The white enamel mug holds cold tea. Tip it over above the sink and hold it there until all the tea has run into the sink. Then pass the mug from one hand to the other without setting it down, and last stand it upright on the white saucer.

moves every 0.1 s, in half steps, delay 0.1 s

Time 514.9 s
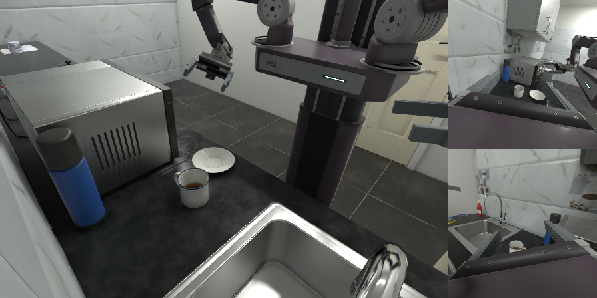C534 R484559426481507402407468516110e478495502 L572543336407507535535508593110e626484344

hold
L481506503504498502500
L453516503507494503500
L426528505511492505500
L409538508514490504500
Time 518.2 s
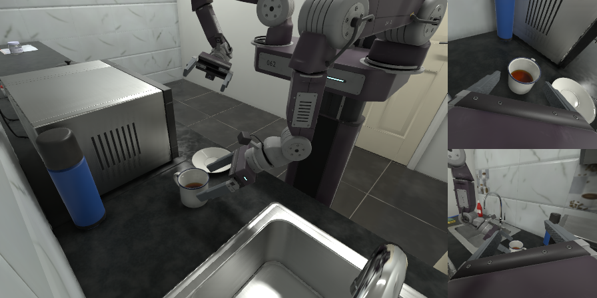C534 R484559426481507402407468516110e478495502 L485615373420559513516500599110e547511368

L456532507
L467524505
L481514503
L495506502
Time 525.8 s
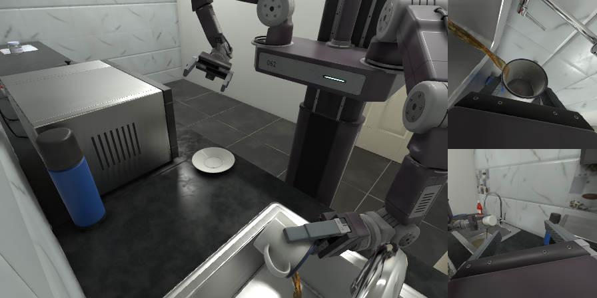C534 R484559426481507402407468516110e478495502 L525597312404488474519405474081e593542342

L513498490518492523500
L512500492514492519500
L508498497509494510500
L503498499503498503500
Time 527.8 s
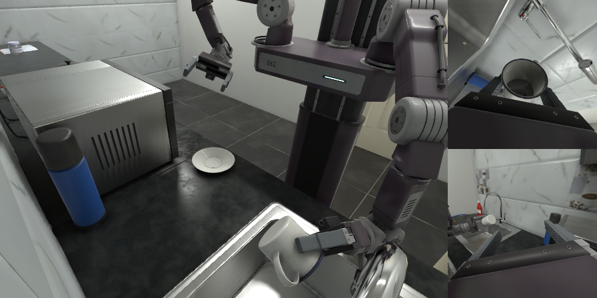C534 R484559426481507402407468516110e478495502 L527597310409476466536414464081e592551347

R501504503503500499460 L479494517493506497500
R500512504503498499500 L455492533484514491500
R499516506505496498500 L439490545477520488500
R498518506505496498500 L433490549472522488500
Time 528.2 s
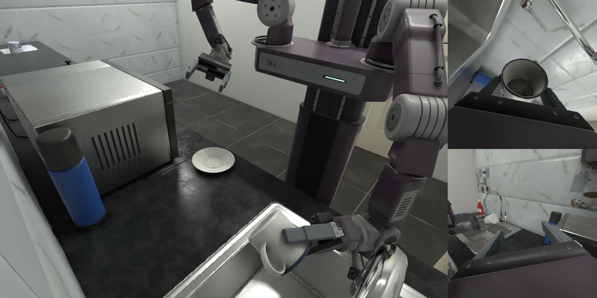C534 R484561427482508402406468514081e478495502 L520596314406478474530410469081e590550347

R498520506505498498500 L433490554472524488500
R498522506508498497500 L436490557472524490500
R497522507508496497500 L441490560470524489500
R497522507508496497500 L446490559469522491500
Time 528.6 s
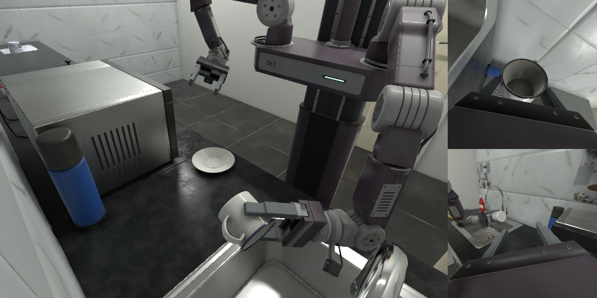C534 R483566428485514402405470511070e477495502 L506594326402483495518403484081e582546348

R499522508511496496500 L448494560471522492500
R499522508511498496500 L451494562470524494500
R499522506511498496500 L455494563469524495500
R499522506509496495500 L459494563469522495500
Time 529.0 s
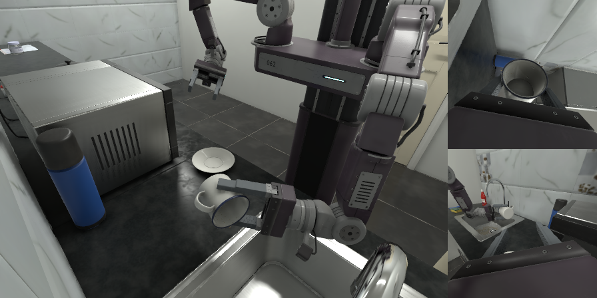C534 R482571429488520403404472506070e477495502 L494593339402490514511401505081e574542349

R499520506509496495500 L464494563469522495500
R499518506511498496500 L466494564469522497500
R499516506511498496500 L470496563468522499500
R499516506509496495500 L473496562470522500500
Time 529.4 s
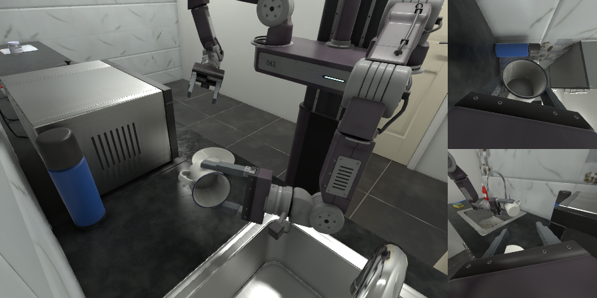C534 R481575430491528404403475502070e477494500 L486593352405498531510404526081e567537352

R501516507509496495500 L475496561470524500500
R501514507511498496500 L480498561469524502500
R502512505511498496500 L483498558469522502500
R502510505509498495500 L486498557471522502500
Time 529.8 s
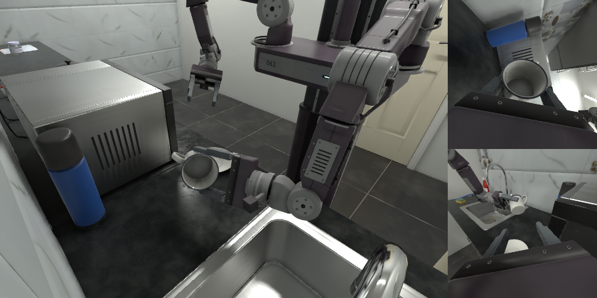C534 R481579432494534406402479499070e477493499 L480593366412507546517412545081e561532355

R504512506509498495500 L490498559470524504500
R504510506509498495500 L493498556470524504500
R503508503511498494500 L494498554470522504500
R503508503511498494500 L497498553471524507500
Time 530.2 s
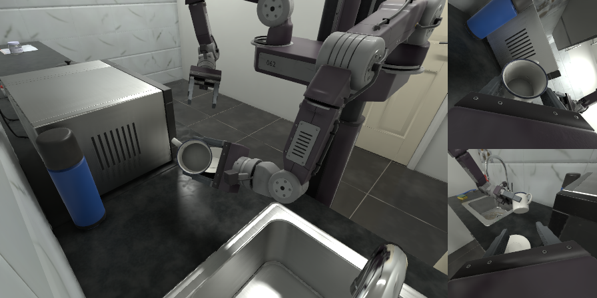C534 R481582433497540409402483496070e477491498 L477593378420517558528425560081e555526359

R505508504509498495500 L500500550471524507500
R507506503509498495500 L503500547471524507500
R507504503509498495500 L505500548473524508500
R507502503509500495500 L506500546472524510500
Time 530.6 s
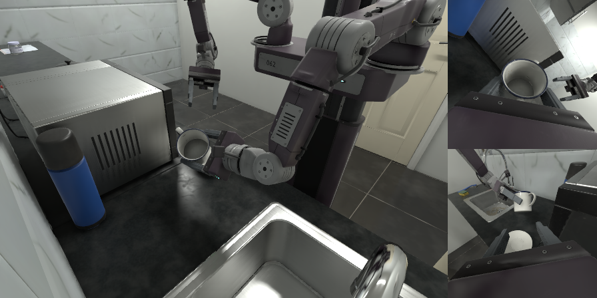C534 R481583433500547412401488493070e477488496 L477593388430527566542441569081e551521363

R509502504511500496500 L509500543472524510500
R509502504511498496500 L513500541472524510500
R509502504509498495500 L514500539474526510500
R510500502507498494500 L514498537474526510500
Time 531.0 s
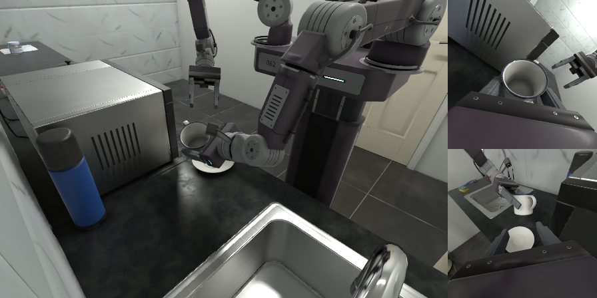C534 R483584434503553415401492492070e478485493 L478594398440537571558460571081e547515367

R510500502509498495500 L518500534474526510500
R512498503509500495500 L519500532474526510500
R513498501506500496500 L521498531476526511500
R511498500506498496500 L523498527476526511500
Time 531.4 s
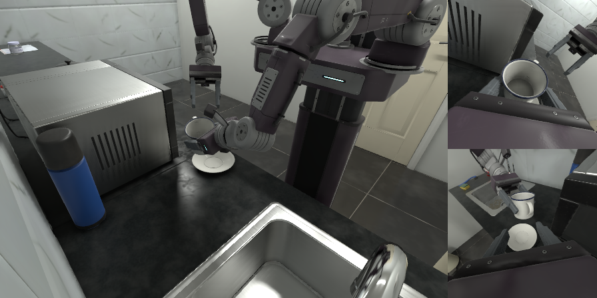C534 R484584435505557418400496491070e479482491 L481595405451547573574478564081e545509371

R510498502506498496500 L524498526476526511500
R510498502505500498500 L524498521478526510500
R508496501505500498500 L522500519481524509500
R509496500 L519498512485518509500
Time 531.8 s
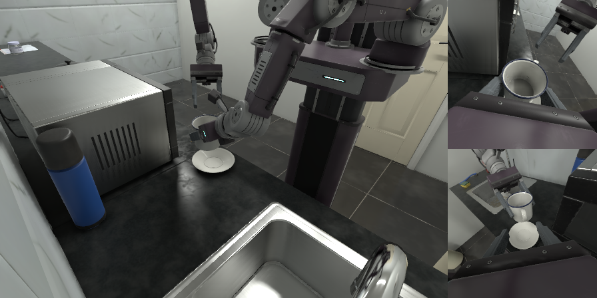C534 R486584435507561421400499490070e480480490 L486595410460556573586495551081e544503375

L512498507491510505500
hold
hold
hold
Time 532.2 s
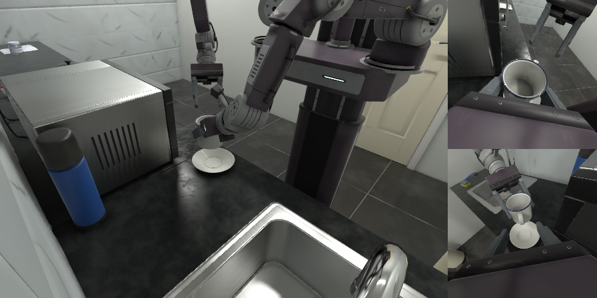C534 R486584435508561421400500490070e480479489 L487595411463559572589500545081e543501377

hold
hold
R504496500 L505496498
R506496501
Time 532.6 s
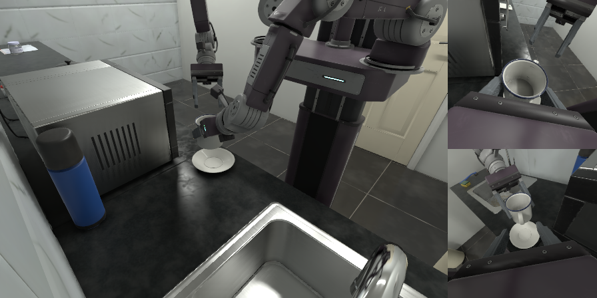C534 R486584435508561421400500490070e480479489 L487595411463559572589500545081e543501377

hold
hold
hold
R504512482500500500493
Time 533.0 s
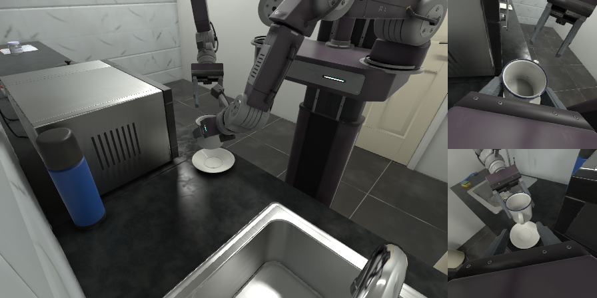C534 R487584435508561421400500490070e480478489 L488595411463559572589500545081e543500377

R505528463501502498478
R508538451
R507540449500502500478
R507534455
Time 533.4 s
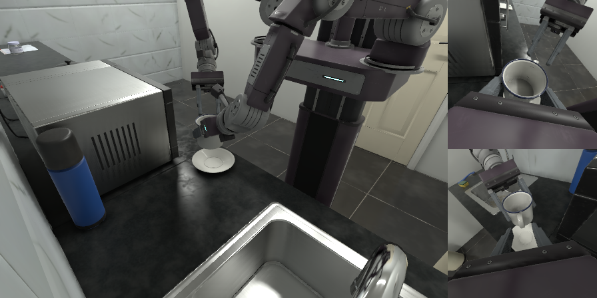C534 R488590427508561422400501491036e476484483 L488595411463559572589500546081e543500377

R505524467
R505512483
hold
hold
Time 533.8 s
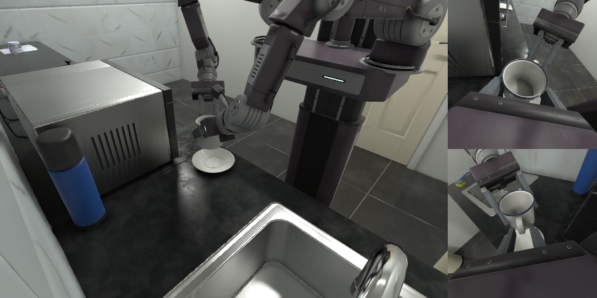C534 R488595421508561421400501491035e473490475 L488595411463559572589500545081e543500377

R502498501499500502466
hold
hold
hold
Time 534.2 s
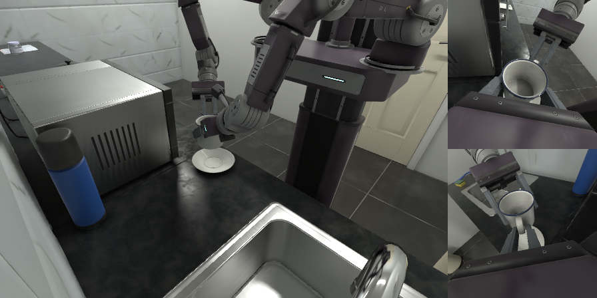C534 R488595421507561421400500491013e473491475 L488595411463559572589500545081e543500377

hold
hold
hold
hold
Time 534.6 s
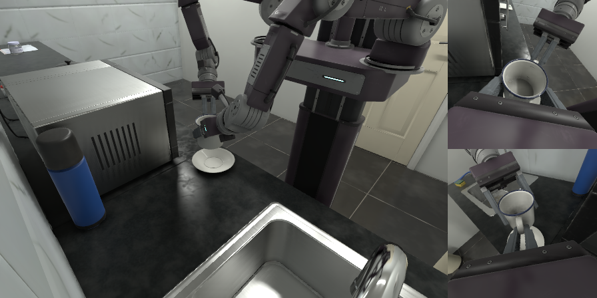C534 R488595421507561421400500491013e473491475 L488595411463559572589500545081e543500377

L502498501500500500515
hold
hold
R503496499500500500500
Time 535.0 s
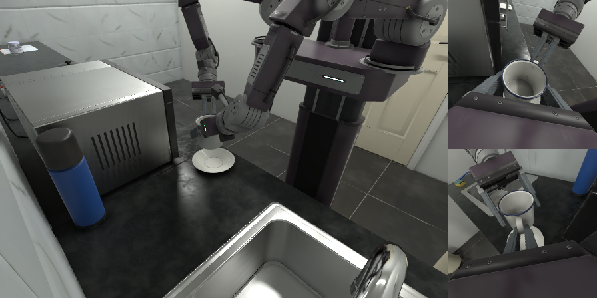C534 R488595421507561421400500491013e473491475 L487595411464559572589500545096e543500377

L507492490
L512478472
L519462456502500501508
L526452446
